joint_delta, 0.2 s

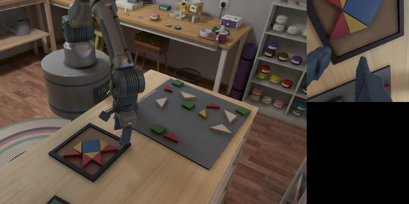R joints 37 46 80 0 73 -89, 483 -341 70, -27 21 -94, -73 59 34, 47. Torso joints 151. Base. Camera 874 -935 676, -34 75 -57, 89 45 6

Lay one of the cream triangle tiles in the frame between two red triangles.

R415463560459464400500 B500500500
